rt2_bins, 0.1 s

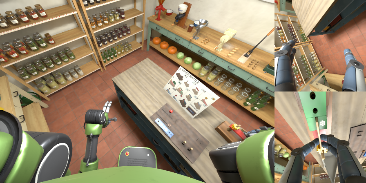R 302 -803 166, 17 16 -97, -53 85 5, 0, tips 0 -9 145, 12 8 146, -12 9 146. L 370 220 271, 70 0 -72, -72 0 -70, 126, tips 0 75 145, 12 -74 147, -12 -74 147. Base. Camera 101 1 988, 54 3 -84, 6 -100 0

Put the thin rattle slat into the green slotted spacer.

0 129 128 127 128 128 128 255 128 128 128 128 128 128 128 128 128 128 128 128 128 128 128 0 128 128 128 128 128 128 128 128 128 128 128 128
